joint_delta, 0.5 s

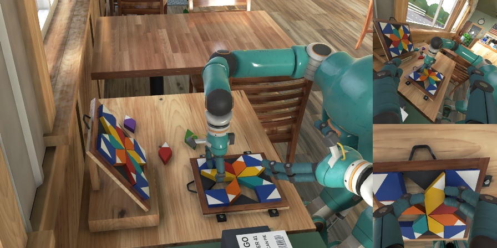R joints 118 41 -69 85 -88 96 -9, 543 -16 29, -1 1 -100, -17 -98 0, 33, tips 0 -27 130, 12 23 131, -12 23 131. L joints 68 60 27 99 121 -91 84, 490 251 298, 20 -96 -21, -90 -26 35, 126, tips 0 75 145, 12 -74 147, -12 -74 147. Torso joints 317. Base. Camera 925 829 801, -27 -79 -55, -95 32 1

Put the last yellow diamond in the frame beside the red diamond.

R506501503499505506500504t500497500i500503500m500503500 B500500500
